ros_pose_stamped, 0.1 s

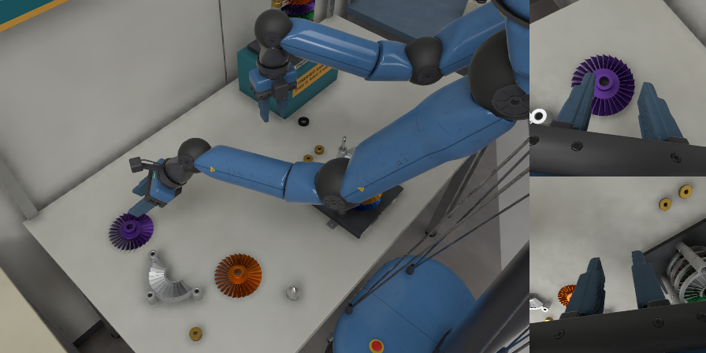R 531 167 247, -1 0 -100, -39 -92 0, 33. L 660 500 106, 50 50 -71, 71 -71 0, 49. Base. Camera -1 754 1004, 43 -45 -78, -73 -68 -1
right_pose: {position: {x: 0.5305, y: 0.1673, z: 0.2466}, orientation: {x: -0.980, y: 0.197, z: 0.003, w: 0.000}}
right_gripper: {position: 0.0328}
left_pose: {position: {x: 0.6598, y: 0.4998, z: 0.1060}, orientation: {x: -0.855, y: -0.353, z: -0.351, w: 0.145}}
left_gripper: {position: 0.0494}
base: {forward: 0.0000, left: 0.0000, turn_left: 0.000}

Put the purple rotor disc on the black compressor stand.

right_pose: {position: {x: 0.5297, y: 0.1666, z: 0.2472}, orientation: {x: -0.980, y: 0.197, z: 0.003, w: 0.000}}
left_pose: {position: {x: 0.6591, y: 0.4992, z: 0.1069}, orientation: {x: -0.855, y: -0.353, z: -0.351, w: 0.146}}
base: {forward: 0.0189, left: 0.0177, turn_left: -0.002}
